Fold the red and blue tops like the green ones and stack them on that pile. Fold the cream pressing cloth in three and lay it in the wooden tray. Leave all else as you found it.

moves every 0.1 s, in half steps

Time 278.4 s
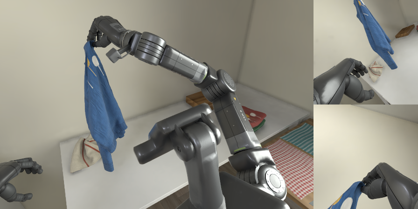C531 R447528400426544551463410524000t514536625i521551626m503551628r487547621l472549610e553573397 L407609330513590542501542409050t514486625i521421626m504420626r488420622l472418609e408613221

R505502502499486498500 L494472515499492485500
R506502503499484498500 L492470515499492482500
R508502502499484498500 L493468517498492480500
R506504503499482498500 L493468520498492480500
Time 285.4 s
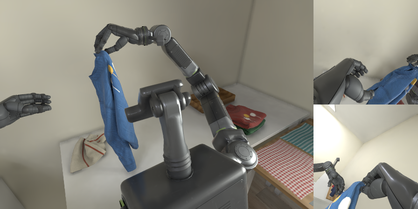C531 R450537403423558473446418481000t514536625i521551626m503551628r487547621l472549610e549589428 L408570373584525548549500413050t514486625i521421626m504420626r488420622l472418609e385611270

L504498498
hold
hold
hold
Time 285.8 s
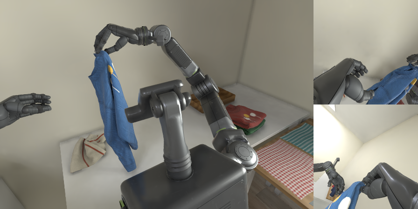C531 R450537403423558473446418481000t514536625i521551626m503551628r487547621l472549610e549589428 L408570373584525547549500413050t514486625i521421626m504420626r488420622l472418609e385611270

hold
hold
hold
hold
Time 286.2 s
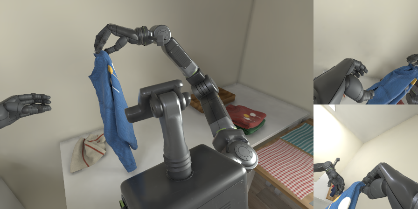C531 R450537402423558473446418481000t514536625i521551626m503551628r487547621l472549610e549589428 L408570373584525547549500413050t514486625i521421626m504420626r488420622l472418609e385611270

L502498508500506500500t501493500i500506500m500506500r500506500l500505500
L501498515501512497500i500511500m500511500r500511500l500510500
L502498520501516497500t500493500i500506500m500506500r500507500l500510500
L502498520501516497500t500495500i500505500m500506500r500505500l500504500
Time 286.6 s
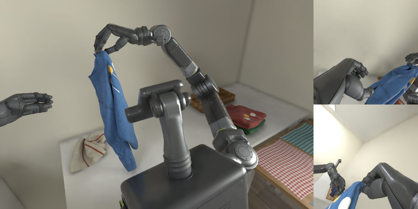C531 R450537403423558473446418481000t514536625i521551626m503551628r487547621l472549610e549589428 L408570376588524541542500409035t515479625i521429626m504429626r488429622l472428609e384610273

L503496521501518497500t500499499m500501499r500502500l500502500
L504496525503518496500t501491498i500507499m500504499
L506496528502520495500t500498500i500501500m500501500
L507498530500522496500t500494499i500503499m500502500
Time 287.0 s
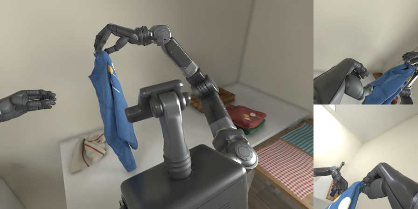C531 R450537402423558473446418481000t514536625i521551626m503551628r487547621l472549610e549589428 L409570380593521529530499405026t515474624i521433625m504432625r488431622l472429609e382610281

L510496531500526496500t499502501i500498500m500500501
L513496532503526496500
L515496533502528495500
L520496532502530495500m500500499
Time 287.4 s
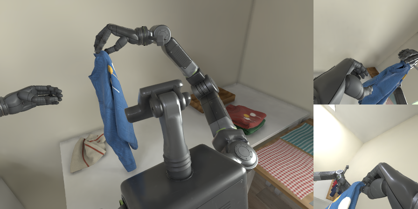C531 R450537402423558473446418481000t514536625i521551626m503551628r487547621l472549610e549589428 L411569386598518512512499401028t515475625i521432625m504432626r488431622l472429609e381609293

L524496535502530495500
L527496533502530495500e505512588
L530494529500530496500e509516593
L531496528500530496500e514516593
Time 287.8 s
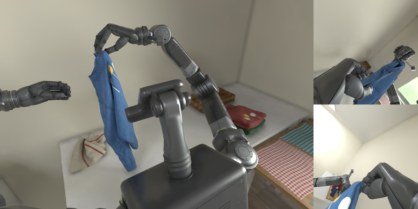C531 R450537402423558473446418481000t514536625i521551626m503551628r487547621l472549610e549589428 L415569392599514491491500400028t515475625i521432625m504432625r488431622l472429609e381611310

L533496528500530496500e518510588
L535496527500528496500e522508586
L537494526498526496500e527508583
L537494523499524498500e529506575
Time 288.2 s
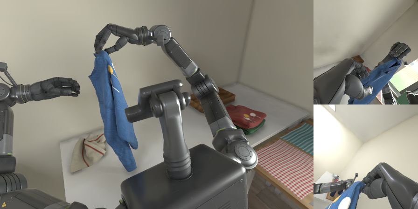C531 R450537403423558473446418481000t514536625i521551626m503551628r487547621l472549610e549589428 L420568396596512475475500403028t515475625i521432625m504432625r488431622l472429609e385613326

L537494521499524498500e532504571
L536494519499522498500e530498563
L533494519499520498500
L531494515501518497500
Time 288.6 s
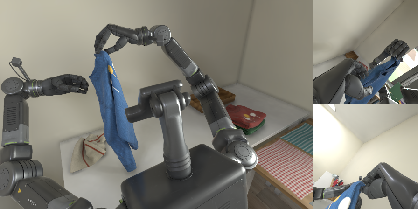C531 R450538403423558473446418481000t514536625i521551626m503551628r487547621l472549610e549589428 L427567400591510459459500409028t515475625i521432625m504432625r488431622l472429609e391613338

L530494513501516497500
L528494510499514498500
L519496506
L510498501500504500500
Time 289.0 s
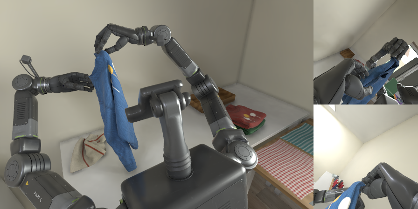C531 R451537403423558473446418481000t514536625i521551626m503551628r487547621l472549610e549589428 L431567402588509452452500412028t515475625i521432625m504432625r488431622l472429609e395611344

hold
hold
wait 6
L507498496
L511498492
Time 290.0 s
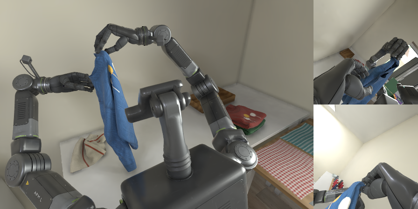C531 R450537403423558473446418481000t514536625i521551626m503551628r487547621l472549610e549589428 L431567402587509452452500412028t515475625i521432625m504432625r488431622l472429609e395611344

L515500490e501516502
L517500489e502520504
L519500490
L522500486
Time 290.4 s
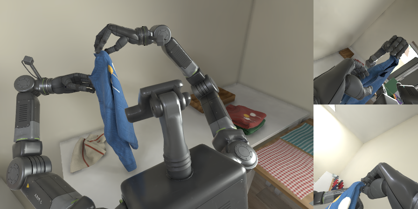C531 R450537403423558473446418481000t514536625i521551626m503551628r487547621l472549610e549589428 L434567400587509452452500412028t515475625i521432625m504432625r488431622l472429609e394615344

L524500485
L523500483
L524500485
L524500485e500518500
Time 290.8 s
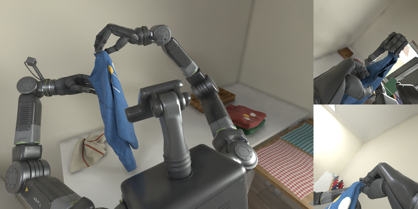C531 R451537402423558473446418481000t514536625i521551626m503551628r487547621l472549610e549589428 L438568397587509452452500412028t515475625i521432625m504432625r488431622l472429609e393617342

L522500486e505520504
L518498488e506518506
L515498490
L513500491
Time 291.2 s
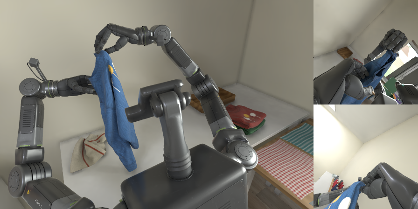C531 R451537402423558473446418481000t514536625i521551626m503551628r487547621l472549610e549589428 L441568395587509452452500412028t515475625i521432625m504432625r488431622l472429609e394621342

hold
L505498497
hold
hold
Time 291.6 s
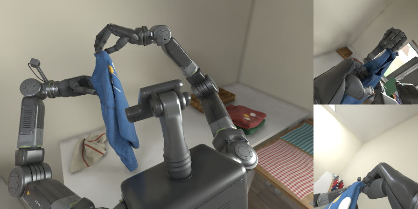C531 R450537403423558473446418481000t514536625i521551626m503551628r487547621l472549610e549589428 L442568394587509452452500412028t515475625i521432625m504432625r488431622l472429609e393621342

hold
Lt500494499i500505500m500504500r500505500l500505500
hold
Lt500494500i500505500m500504500r500505500l500505500
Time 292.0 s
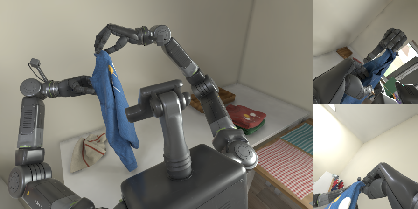C531 R450537403423558473446418481000t514536625i521551626m503551628r487547621l472549610e549589428 L442568394587509452452500412021t515471624i521436625m504435625r488434622l472433610e393621342

Li500505500m500504500r500505500l500506500
Lt500497500i500505500m500504500r500505500l500506500
Lt500496500i500505500m500504500r500505500l500506500
Lt500495500i500505500m500504500r500505500l501506500
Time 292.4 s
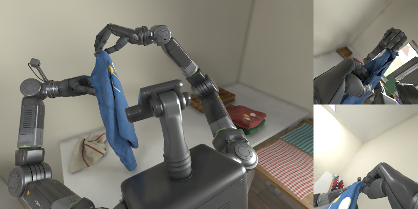C531 R451537403423558473446418481000t514536625i521551626m503551628r487547621l472549610e549589428 L442568394587509452452500412012t515467624i521441625m504439625r488440622l472439610e393621342

Li500505500m500504500r500505500l501506500
Lt500495500i500505500m500504500r500505500l500506500
Lt500495500i500506500m500504500r500505500l500506500
Lt500495500i500506499m500504500r500505500l500506500
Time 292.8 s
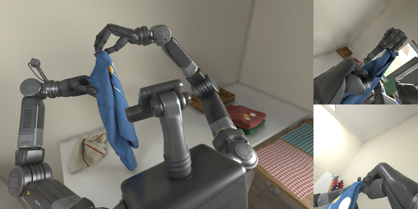C531 R450537403423558473446418481000t514536625i521551626m503551628r487547621l472549610e549589428 L442568394587509452452500412002t515463625i521446626m504444625r488446622l472447610e393621342

Lt500494499i500507498m500505500r500506500
Lt500492499m500505500r500505500
Lt500496499i499503499m500506500
Lm500507499
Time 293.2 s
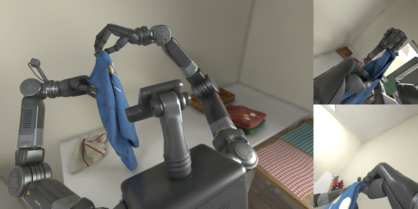C531 R450537403423558473446418481000t514536625i521551626m503551628r487547621l472549610e549589428 L442568394587509452452500412001t515463626i522447626m503447627r487452622l472451610e393621342

Lt501489497i499506498m501504498
Lt502475491i499514495m501506496
Lt504462482i498520491m501509494
Lt505459478i497523489m501511493
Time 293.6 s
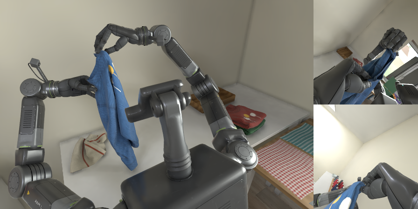C531 R450537403423558473446418481000t514536625i521551626m503551628r487547621l472549610e549589428 L442568394587509452452500412000t515462626i523448626m503448626r488453622l472451610e393621342

Lt505459478
Lm502512494
hold
hold
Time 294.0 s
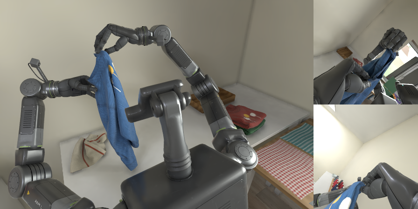C531 R450537403423558473446418481000t514536625i521551626m503551628r487547621l472549610e549589428 L442568394587509452452500412000t515461625i521447626m505447626r488453622l472451610e393621342

hold
hold
hold
hold
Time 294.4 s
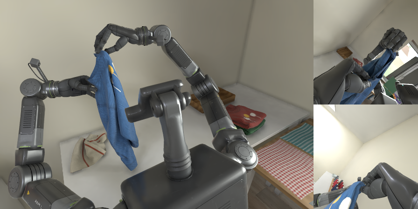C531 R450537403423558473446418481000t514536625i521551626m503551628r487547621l472549610e549589428 L442568394587509452452500412000t515461625i521447626m505447626r488453622l472451610e393621342

hold
hold
hold
hold
R505498502500502500500 L502496499503496505500
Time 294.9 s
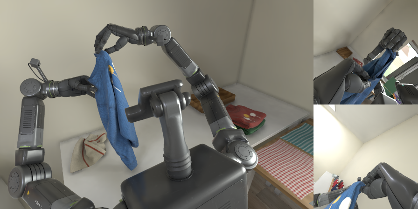C531 R450537403423558473446418481000t514536625i521551626m503551628r487547621l472549610e549589428 L442568395587509452452500412000t515461625i521447626m505447626r488453622l472451610e393621342

R510498506499506498500 L500494500505492509500
R513498507499508498500 L498490501507490512500
R513496507501508497500 L501490502509490513500
R511498508501508497500 L501490502509490513500
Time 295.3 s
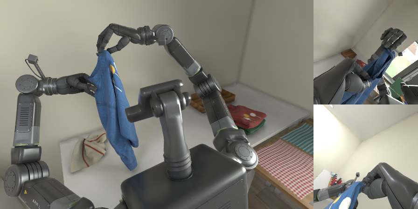C531 R452537404422559477444419484000t514536625i521551626m503551628r487547621l472549610e552588428 L442567395589518459458501409000t515461625i521447626m505447626r488453622l472451610e393618341

R512498509500510496500 L499492503509490513500
R512498509498510496500 L499490503510490515500
R514498508501510497500 L499490503510490515500
R515498510501510497500 L501488502511490517500
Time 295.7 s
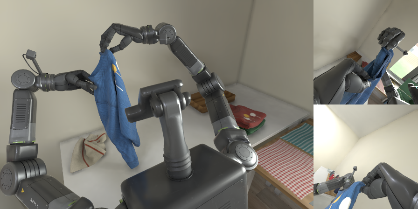C531 R454538407422560481441420488000t514536625i521551626m503551628r487547621l472549610e555587428 L441566396589528465463503407000t515461625i521447626m505447626r488453622l472451610e392614340

R515498510501510497500 L499488503511488517500
R514498513498512496500 L499486503512486518500
R514500513500512496500 L499488503512486518500
R516500512500514496500 L500486504513486520500
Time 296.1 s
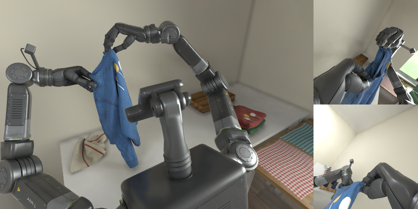C531 R456538410423562488438422493000t514536625i521551626m503551628r487547621l472549610e559585427 L441565398588542477471507404000t515461625i521447626m505447627r488453622l472451610e392609338

R516500512500514496500 L501486506513484520500i498524489
R518500516500514496500 L501484506514484522500
R518500516500514496500 L502484504515484524500
R517502514500516496500 L502482504515484524500
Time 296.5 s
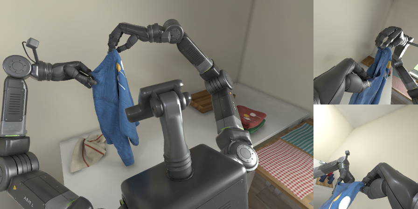C531 R459539413424564495436424499000t514536625i521551626m503551628r487547621l472549610e563584427 L440563400582557491480513403000t515461625i521447626m505447627r488453622l472451610e391604337

R515502515500516496500 L500482504518482524500
R515502515500516496500e525486491 L501482506518482524500
R516504516500516496500 L504482507516482525500
R518504516500516496500 L504482507516482525500
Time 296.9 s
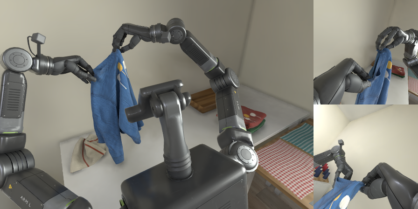C531 R462540417426567503434425506000t514536625i521551626m503551628r487547621l472549610e568581425 L440560402572569507489521403000t515461625i521447626m505447627r488453622l472451610e391599335

R517504514499516494500 L504482507518480524500
R515504515499518494500 L504482507518480524500
R515504515500518496500 L504480507518482524500e502472487
R514504513500516496500 L505480509516482525500e503470485
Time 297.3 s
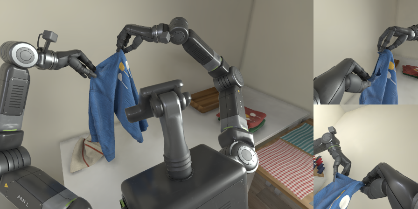C531 R465542420429569511432428515000t514536625i521551626m503551628r487547621l472549610e572579424 L440557405557578524497531405000t515461625i521447627m505447627r488453622l472451610e392594332

R515504515500516496500 L507482508516482525500m500513493e503474489
R514504513499516494500 L507482508515482524500
R512506514499516494500 L507484508515484524500
R508504511500514496500 L507482508516484521500
